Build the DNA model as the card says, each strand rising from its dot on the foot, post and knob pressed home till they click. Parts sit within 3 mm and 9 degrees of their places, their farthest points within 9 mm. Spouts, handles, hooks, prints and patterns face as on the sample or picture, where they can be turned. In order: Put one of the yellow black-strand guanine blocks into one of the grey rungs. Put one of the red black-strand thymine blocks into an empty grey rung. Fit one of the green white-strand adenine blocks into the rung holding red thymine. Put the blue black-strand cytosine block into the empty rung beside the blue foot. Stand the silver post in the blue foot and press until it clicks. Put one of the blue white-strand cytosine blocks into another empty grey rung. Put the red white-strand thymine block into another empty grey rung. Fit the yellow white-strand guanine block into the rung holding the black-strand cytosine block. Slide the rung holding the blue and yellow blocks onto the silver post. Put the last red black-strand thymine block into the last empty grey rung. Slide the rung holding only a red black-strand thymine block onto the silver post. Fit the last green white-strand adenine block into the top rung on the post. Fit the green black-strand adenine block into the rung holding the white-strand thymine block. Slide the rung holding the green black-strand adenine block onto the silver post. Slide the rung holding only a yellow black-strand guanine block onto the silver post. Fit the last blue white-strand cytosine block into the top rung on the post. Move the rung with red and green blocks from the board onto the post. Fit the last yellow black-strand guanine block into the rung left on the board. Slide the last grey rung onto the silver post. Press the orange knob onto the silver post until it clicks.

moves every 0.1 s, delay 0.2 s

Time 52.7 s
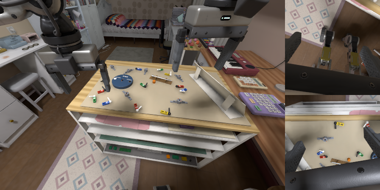C544 R536535312500600500400500493110e600493281 L458552309500600500600500508110e393508277 E496544

hold
R500503500 L500503500
R500510500e500509500 L500510500e500509500
R500518500e500518500 L500517500e500518500
R500521500e500522500 L500520500e500521500
R500518500e500520500 L500519500e500520500
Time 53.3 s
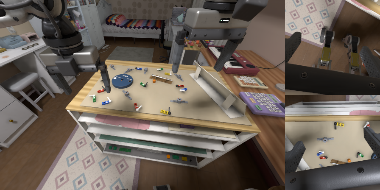C544 R536536312500600500400500493110e600493281 L458553309500600500600500508110e393508278 E496544

R500512500e499514500 L500513500e500514500
R500505500
hold
R500500500
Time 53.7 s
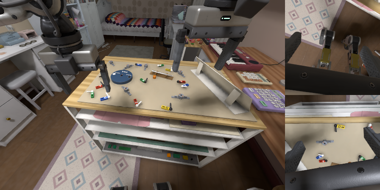C544 R536535312500600500400500493110e600493281 L458552309500600500600500508110e394508277 E496544

hold
hold
R503500502499506500500
R506500505498514500500
R510499509497523500500
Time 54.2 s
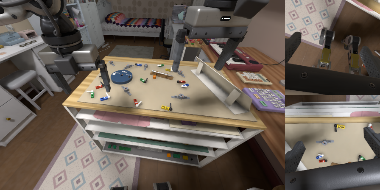C544 R536535312500600500400500494110e600493281 L458552309500600500600500508110e394508278 E496544

R513499512496531501500
R515499515495537502500e504500495
R516499516495540502500e504499494
R516498516496540503500e506502495
